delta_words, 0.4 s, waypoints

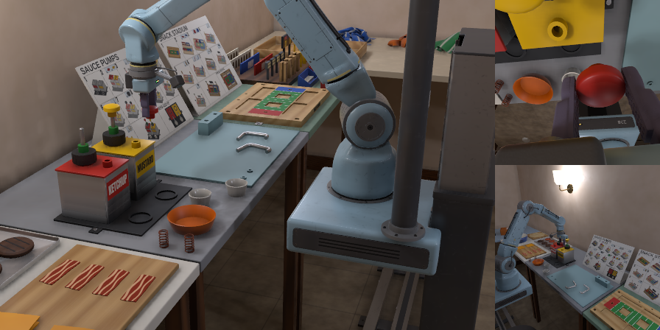R -246 483 1524, 0 100 0, 23 0 97, 37. Base. Camera 688, 0 38 93, 100 1 0

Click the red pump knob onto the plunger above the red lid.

R left 101 up 49 near 102 ccw 7 close 9 B500500500
